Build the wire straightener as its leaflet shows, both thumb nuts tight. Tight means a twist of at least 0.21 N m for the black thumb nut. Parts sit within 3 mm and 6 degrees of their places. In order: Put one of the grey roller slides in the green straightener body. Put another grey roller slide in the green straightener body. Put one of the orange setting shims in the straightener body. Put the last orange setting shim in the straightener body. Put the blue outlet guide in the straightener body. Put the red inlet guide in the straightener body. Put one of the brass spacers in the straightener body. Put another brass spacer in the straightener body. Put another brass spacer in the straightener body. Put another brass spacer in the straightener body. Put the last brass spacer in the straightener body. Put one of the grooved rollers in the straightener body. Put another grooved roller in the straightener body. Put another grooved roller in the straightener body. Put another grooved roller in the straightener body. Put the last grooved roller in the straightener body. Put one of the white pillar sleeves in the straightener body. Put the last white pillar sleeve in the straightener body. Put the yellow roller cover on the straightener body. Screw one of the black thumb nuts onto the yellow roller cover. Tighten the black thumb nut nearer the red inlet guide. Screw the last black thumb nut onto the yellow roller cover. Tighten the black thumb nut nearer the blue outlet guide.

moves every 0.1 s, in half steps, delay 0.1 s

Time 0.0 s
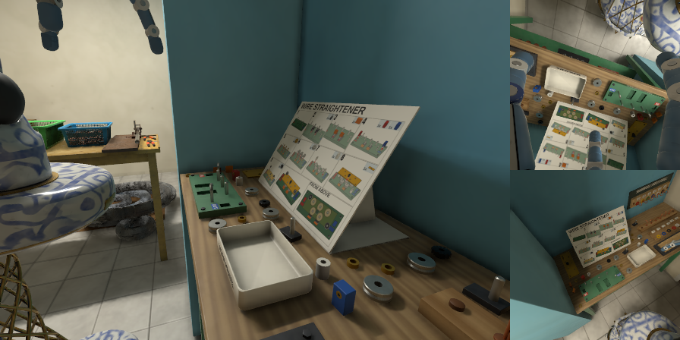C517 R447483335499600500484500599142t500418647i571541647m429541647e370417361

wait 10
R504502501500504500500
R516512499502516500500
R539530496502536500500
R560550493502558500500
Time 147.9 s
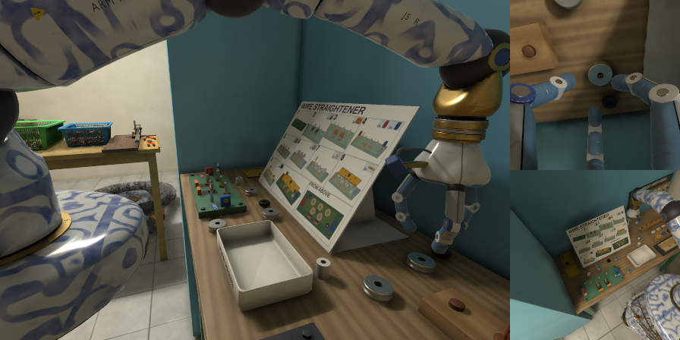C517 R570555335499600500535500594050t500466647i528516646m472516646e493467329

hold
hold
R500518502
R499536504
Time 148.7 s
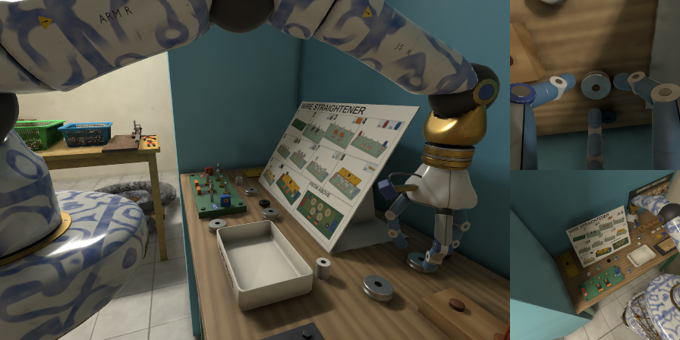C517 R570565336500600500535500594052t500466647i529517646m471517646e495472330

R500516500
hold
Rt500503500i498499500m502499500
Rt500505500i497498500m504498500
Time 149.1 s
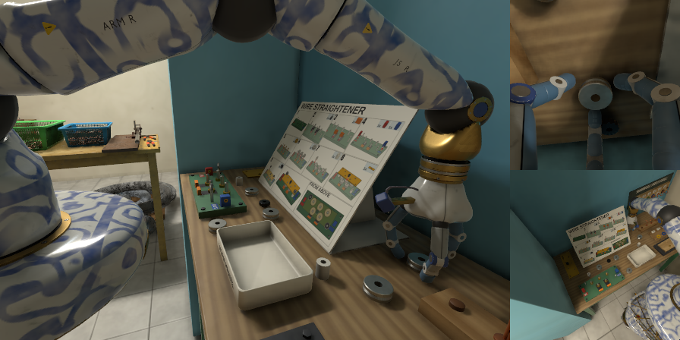C517 R570568336500600500535500594052t500466646i529517646m471517646e496473330

hold
Rt500505500i497498500m504498500
Rt500505500i497498500m504498500
Rt500505500i497498500
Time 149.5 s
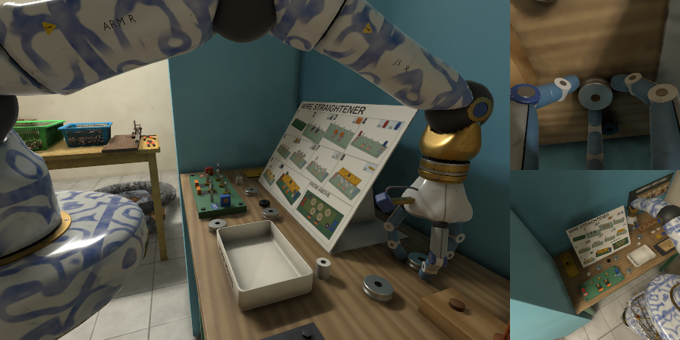C517 R570568336500600500535500594042t500471647i525515646m475514646e496472330

Rt500505500i497498500m504498500
Rt500505500i497498500m499500500
Rt500499500i496498500
Rt500504498i496498498m505497498
Rt500508497i491495497m512493496
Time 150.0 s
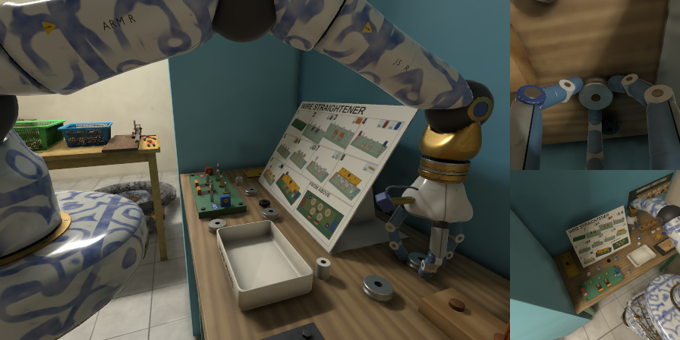C517 R570568336500600500535500594037t500475647i522513647m475514647e496472330

Rt500511496i489494495m514492495
Rt500508497i492495497m509495497
hold
hold
R500476500
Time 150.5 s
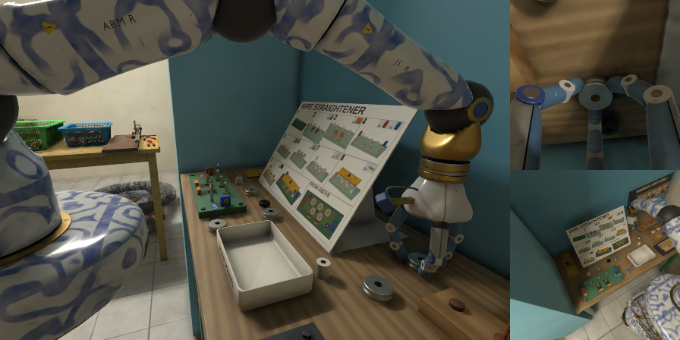C517 R570568336500600500535500594034t500476646i522513646m477513646e496472330

R496452497
R481444479
R462450458t500508497i491494496m510494496
R431468449t500509496i490493495m511493495e455416489
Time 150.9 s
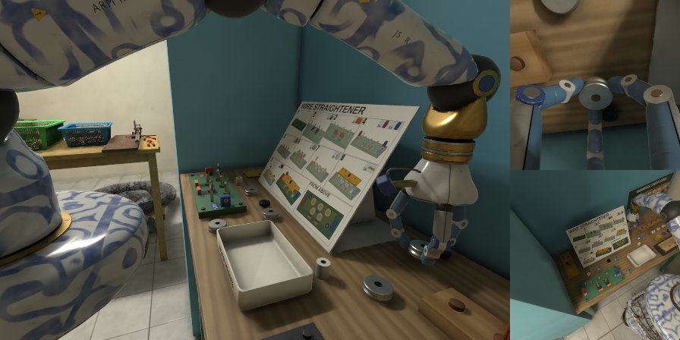C517 R566558331500600500535500594034t500476646i522513646m477513646e491462328

R402488452t500510496i489492494m512492494
R386496462i488492494m513492494
R382494478
R388488515t500511496
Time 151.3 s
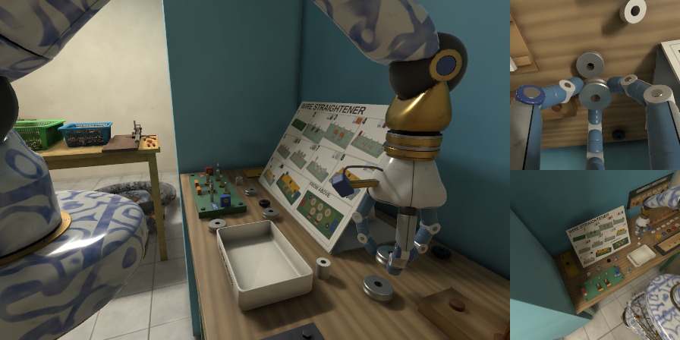C517 R543556323501600500535499594034t500476646i522512646m478513646e478443326

R401482553
R416478582
R430476598
R437476604
